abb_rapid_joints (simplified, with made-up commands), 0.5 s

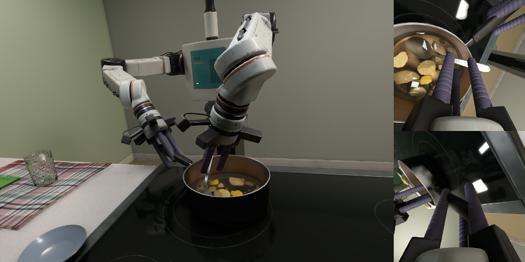R joints 91 20 78 77 97 44 -152, 729 120 54, 23 63 -74, 24 -77 -58, 35. L joints 106 9 3 35 50 -105 -20, 765 243 74, -20 -41 -89, -64 -63 44, 32. Torso joints 771. Camera 1195 434 304, -85 -43 -29, -42 90 -9
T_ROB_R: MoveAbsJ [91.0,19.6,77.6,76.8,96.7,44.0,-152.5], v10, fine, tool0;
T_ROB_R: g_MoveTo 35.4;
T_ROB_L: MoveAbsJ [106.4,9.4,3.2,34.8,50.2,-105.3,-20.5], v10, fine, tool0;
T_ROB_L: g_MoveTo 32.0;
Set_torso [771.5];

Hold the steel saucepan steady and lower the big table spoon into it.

T_ROB_R: MoveAbsJ [91.1,19.7,77.4,77.0,96.4,43.6,-152.0], v10, fine, tool0;
T_ROB_R: g_MoveTo 26.0;
T_ROB_L: MoveAbsJ [107.8,9.6,3.5,35.3,50.3,-106.6,-19.4], v40, fine, tool0;
